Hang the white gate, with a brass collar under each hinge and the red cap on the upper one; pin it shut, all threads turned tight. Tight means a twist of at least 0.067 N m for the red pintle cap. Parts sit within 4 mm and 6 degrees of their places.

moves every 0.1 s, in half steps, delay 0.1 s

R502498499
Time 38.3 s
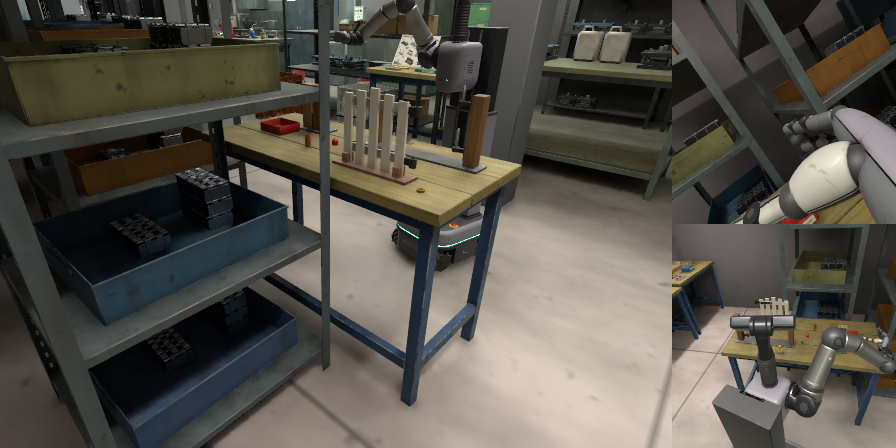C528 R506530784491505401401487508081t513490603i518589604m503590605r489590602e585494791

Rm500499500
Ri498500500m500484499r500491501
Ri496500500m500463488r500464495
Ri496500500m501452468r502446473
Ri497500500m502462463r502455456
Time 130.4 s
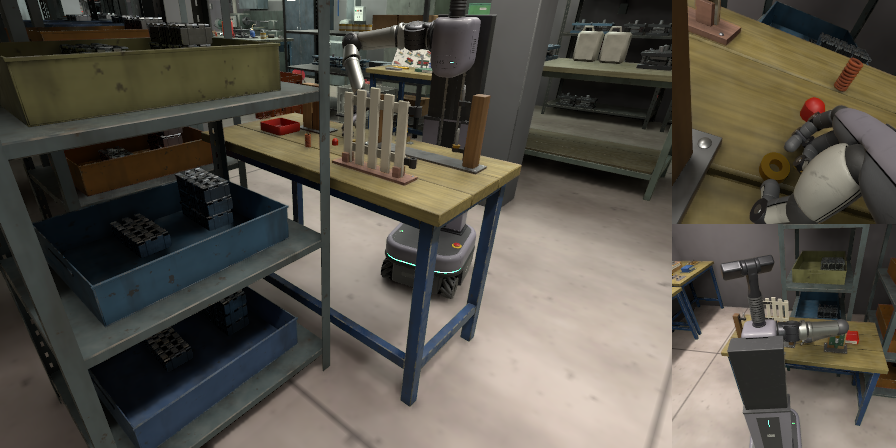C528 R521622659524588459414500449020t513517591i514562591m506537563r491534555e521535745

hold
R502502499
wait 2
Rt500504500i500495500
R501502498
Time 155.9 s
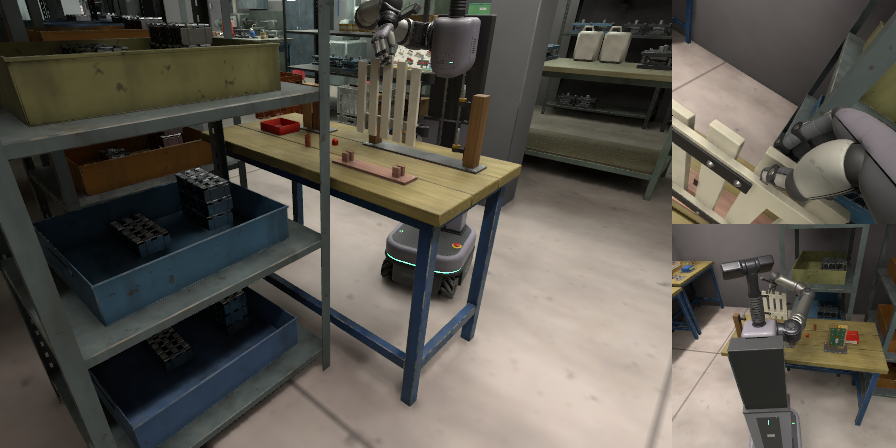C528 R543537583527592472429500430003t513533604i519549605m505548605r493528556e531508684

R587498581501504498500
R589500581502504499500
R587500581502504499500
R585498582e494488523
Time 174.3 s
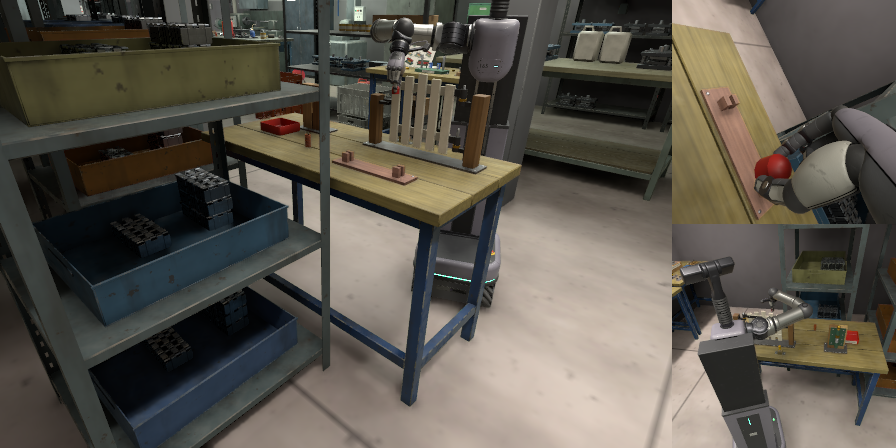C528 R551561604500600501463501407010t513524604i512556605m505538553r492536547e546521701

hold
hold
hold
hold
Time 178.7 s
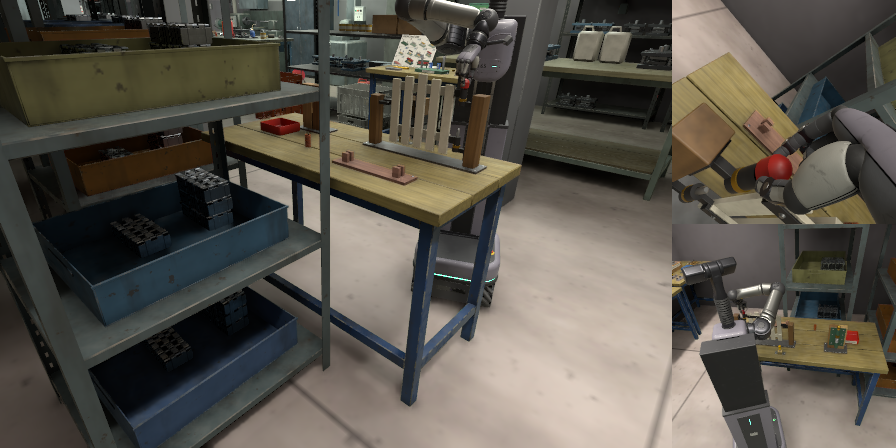C528 R604554589501600500422501438010t512524604i512556605m505538553r492537547e564499654

R498504501501636502500e606444441
R499502502501640502500e619434452
R497502503501642502500e615450459
R497500503501642502500e604472462
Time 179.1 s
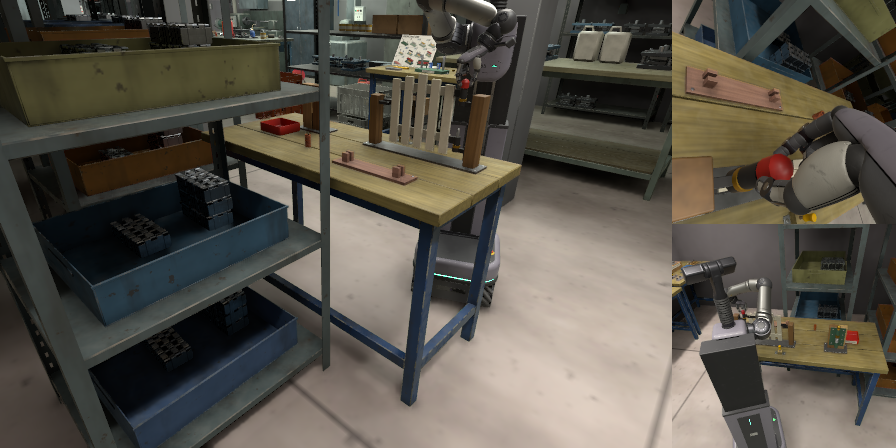C528 R604554588501600500401501511010t512524604i512556605m505538553r492537547e580491644

R499500504501642502500e577498464
R499500504500640500500
R499502504500640500500
R501502504500640500500t502516495
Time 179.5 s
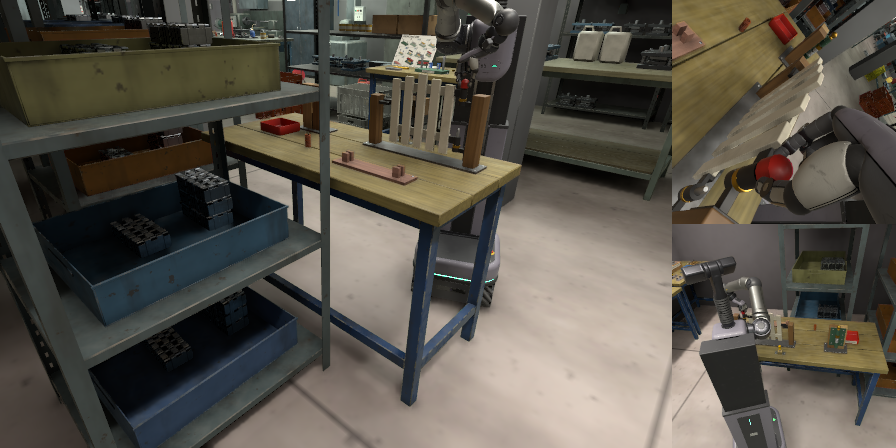C528 R603554589501600499449501586010t511524604i513555605m505538553r492537547e594491637

R504500505502640499500
R504500505502640499500
R504502505502640499500e427530521
R504502505502642499500e399536539
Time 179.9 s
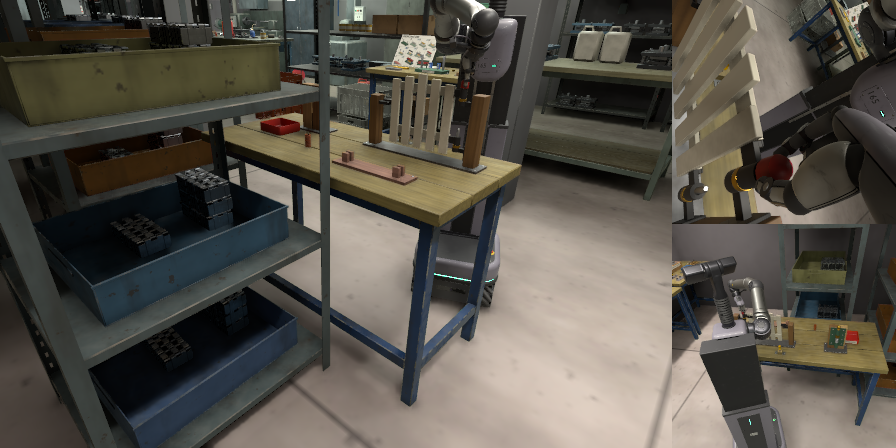C528 R603554589500600499518501598010t512524604i513556605m505538553r492537547e591495636

R505502503501642498500e381544556
R505502503501642498500e377546572
R505500503502642499500e383544587
R506500500502642499500
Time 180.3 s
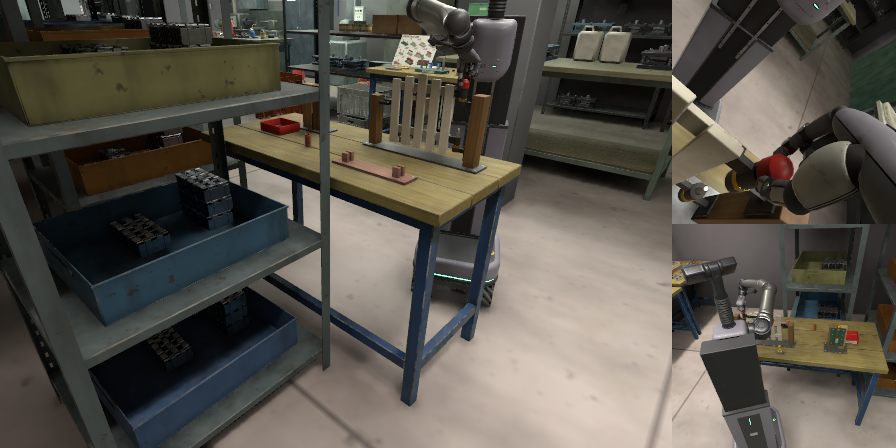C528 R603555590500600499584501554010t512524604i513556605m505538553r492537547e573501644

R506500500499642498500e422502601
R506500498499642498500
R506500498499638498500t502515496
R506500498499624496500
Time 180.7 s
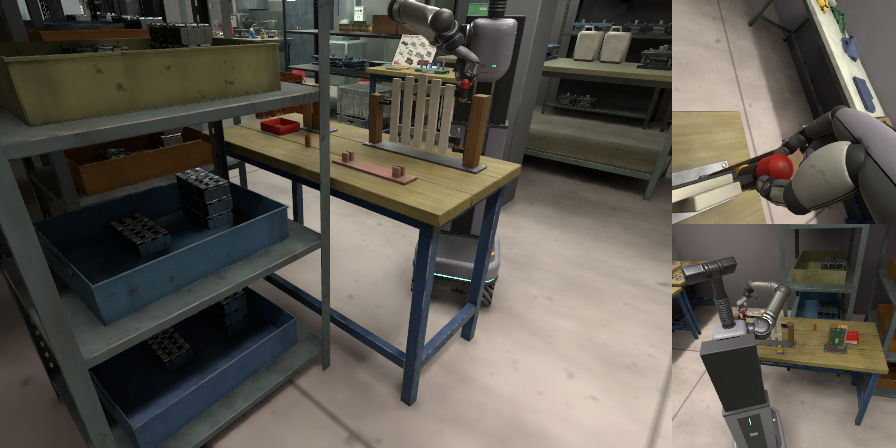C528 R604554590499600500597501475010t512524604i512556605m505538553r492537547e559502660

R505500496497606497500e512430557
R505502496498588499500
R503502497499574498500e554410522
R501500498499550498500
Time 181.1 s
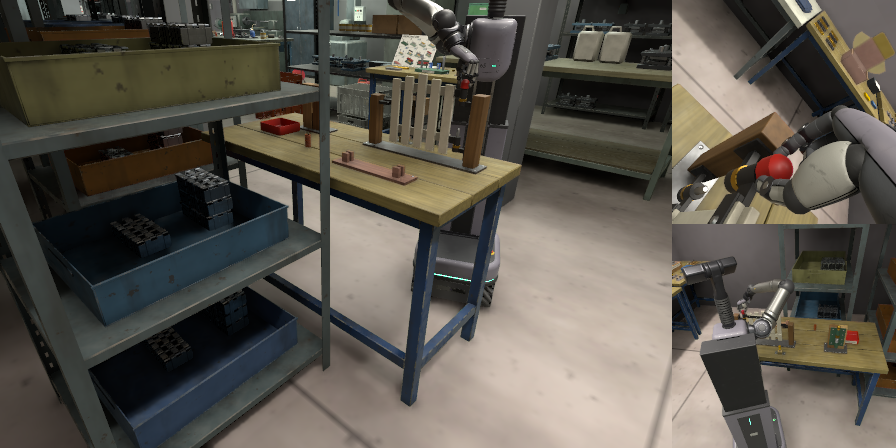C528 R604554590500600500565500424010t512524604i512556605m505538553r492537547e559491671

hold
hold
hold
R502502499
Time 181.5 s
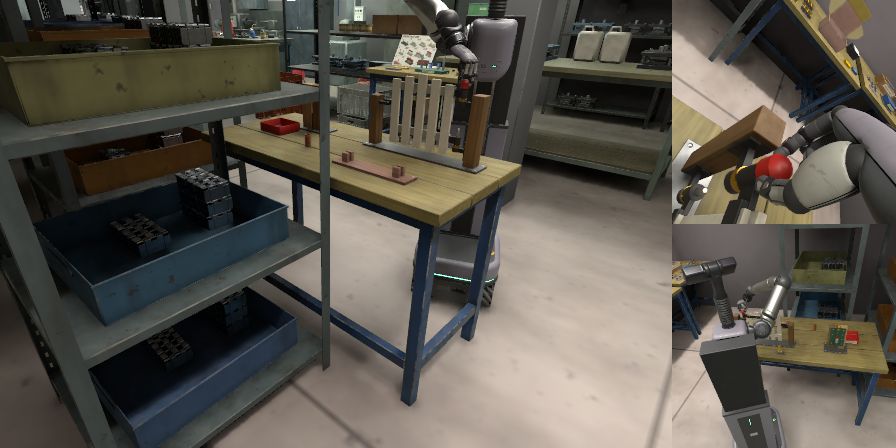C528 R604554590501600499551499414010t513524604i512556605m505538553r492537547e565483673

hold
hold
R499500498501492502500t501508498i501493498
R497500497501482502500t500499500i500499500
R497500497500462500500t500498500i500501500
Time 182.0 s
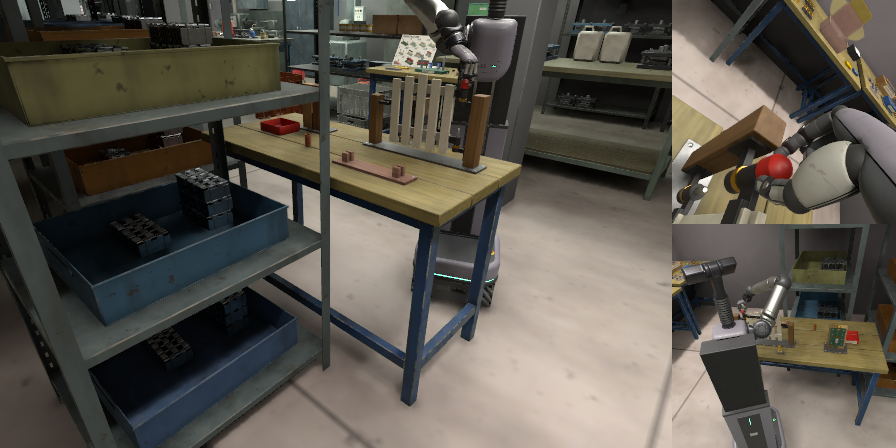C528 R604554590500600499553499415011t513524604i512556605m505538553r492537547e565483673

R499500496500442500500t499497500i500503500
R499500498500414500500t499497500i500503500
R499500498500392500500
R502498499500374500500t500498500i500501500m500500502r500499502
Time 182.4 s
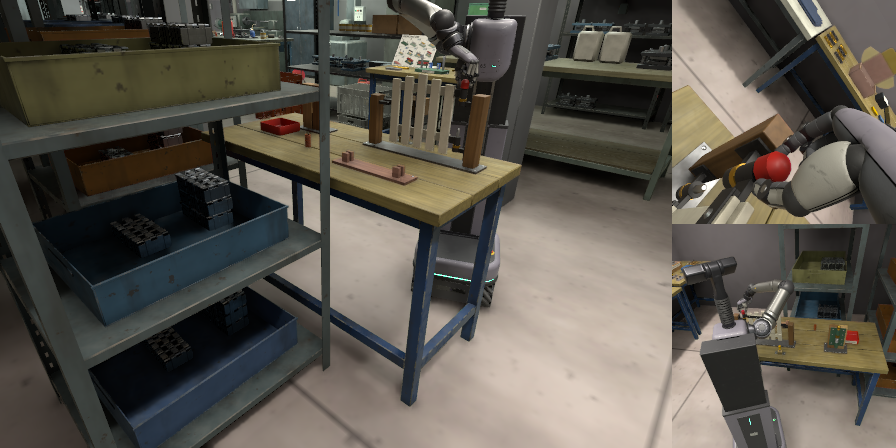C528 R603555589500600500580500440016t513520604i512559605m505538553r492537547e559493670

R504498501500366500500t500498500m500499505r500499504
R504498501499360498500r500499504
R504498501499360498500i500501500m500500505r500499504
R504498501499360498500m500500504r500499504
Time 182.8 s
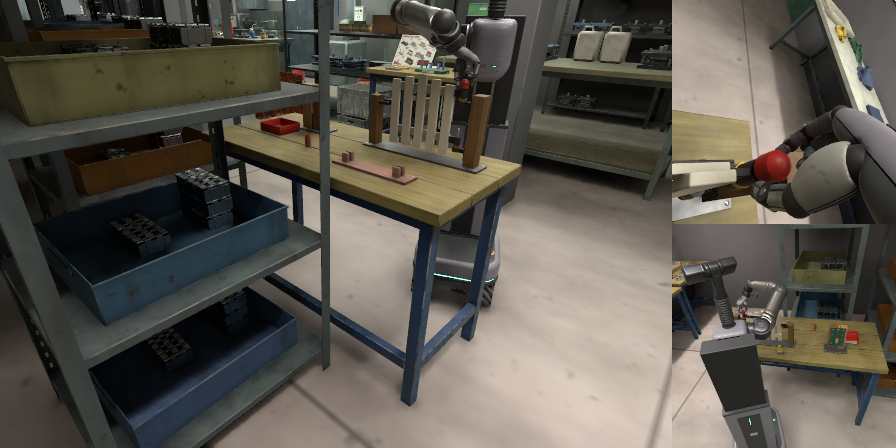C528 R603555589500600500599500514017t513518604i512560605m505537557r492535551e561503656

R503498503500360500500m500500504
R503498503501360502500r500499503
R503498503501360502500
R502498501501360502500m500500501e579480455
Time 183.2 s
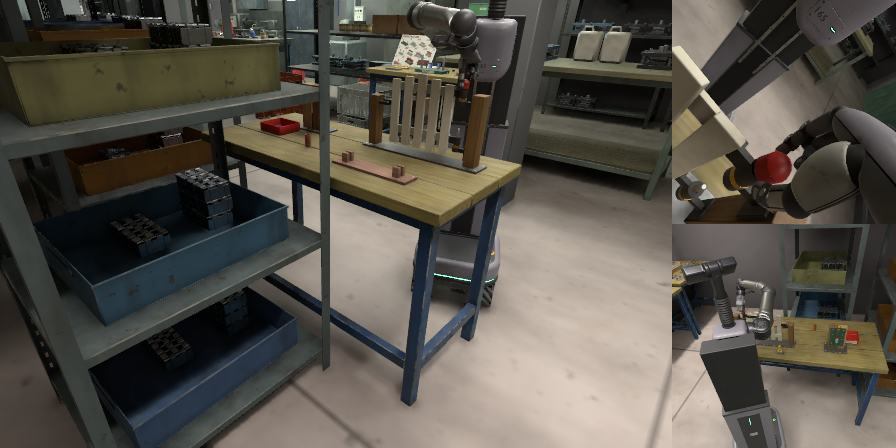C528 R603555589500600499557500582018t513518604i512561605m505536561r492534554e573507641

R502498501501360502500e573458473
R502496501501360502500e570434491
R505496503501360502500e565418509
R503496503501362502500e561406524
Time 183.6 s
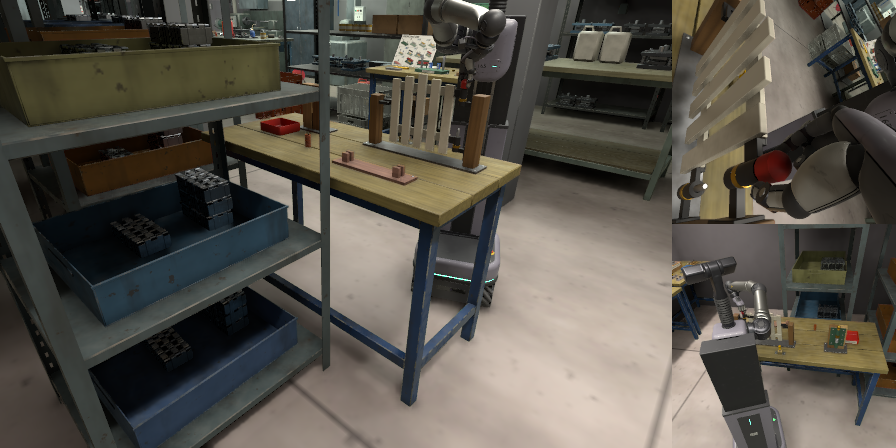C528 R604555589500600499479501598018t513518604i512561605m505536562r492534555e586502635

R499498502500362500500
R499498502500362500500e508432543
R499498502500360500500
R501498502501360502500
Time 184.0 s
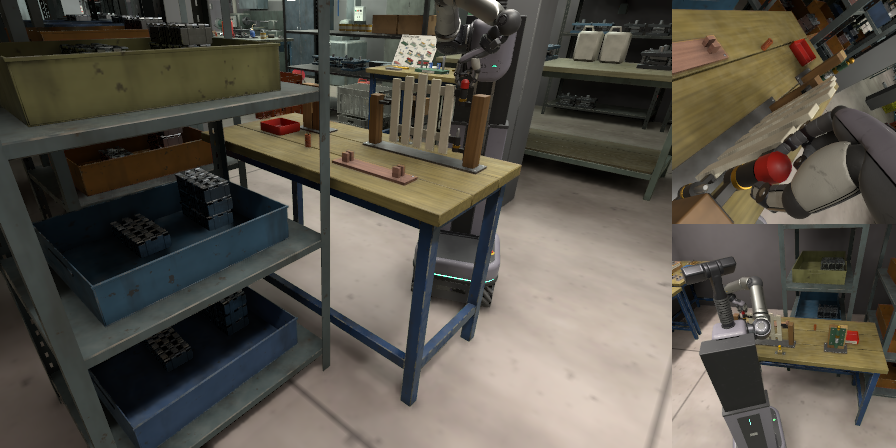C528 R604555589500600499414501552018t513518604i512561605m505536562r492534555e593488639

R502498501501360502500
R502498501500360500500
R502498501500364500500
R503498503500378500500
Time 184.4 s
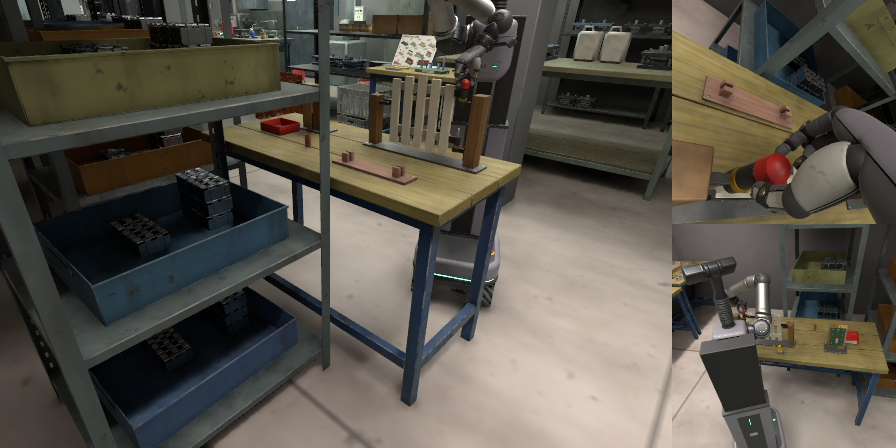C528 R603555589501600500404500472018t513518604i512561605m505536562r492534555e585481650

R503498503501396502500
R502500501501412502500
R504498499498426501500
R502498499498452501500
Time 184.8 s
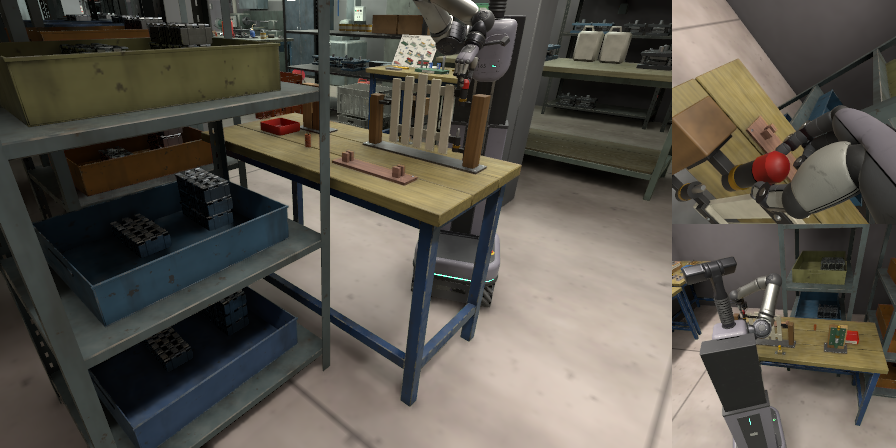C528 R604555589500600500438500422018t513518604i512561605m505536562r492534555e573482660

R502498501500476500500
R502500501500492500500
hold
hold
